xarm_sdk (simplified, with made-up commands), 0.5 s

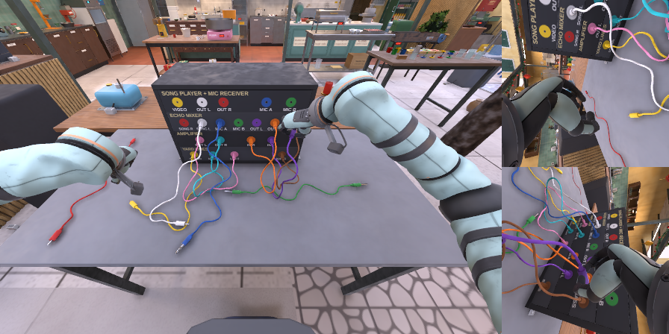R 585 -119 240, 51 -15 -85, 35 93 5, 4, tips 15 27 91, 15 48 92, 5 38 52. L 475 333 198, 6 53 -84, -100 3 -5, 14, tips 14 -21 90, 14 -58 92, 5 -36 62. Base. Head 0 35. Camera 176 0 521, 70 0 -71, 0 -100 0
right.set_servo_cartesian([585.1, -119.1, 240.4, 176.7, 31.7, 157.6])
right.set_gripper_position(39)
right.move_thumb(15.2, 26.7, 90.9)
right.move_index(15.3, 48.4, 91.8)
right.move_middle(5.3, 37.6, 52.2)
left.set_servo_cartesian([475.1, 333.5, 197.5, -176.4, 32.3, -90.1])
left.set_gripper_position(146)
left.move_thumb(14.2, -20.8, 90.5)
left.move_index(14.1, -58.1, 91.8)
left.move_middle(5.2, -36.3, 62.0)
base.move(0.0, 0.0, 0.0)
head.move(0.0, 34.9)

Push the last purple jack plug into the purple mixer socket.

right.set_servo_cartesian([631.4, -26.5, 223.4, 176.4, 31.9, 176.4])
right.set_gripper_position(0)
right.move_thumb(17.1, 46.2, 79.4)
right.move_index(19.2, 30.9, 79.3)
right.move_middle(5.3, 37.6, 52.1)
left.set_servo_cartesian([475.1, 334.1, 197.3, -176.4, 32.3, -90.1])
left.set_gripper_position(144)
left.move_thumb(14.6, -21.5, 90.6)
left.move_index(14.1, -58.1, 91.9)
left.move_middle(5.2, -36.9, 61.4)
head.move(-0.1, 34.9)
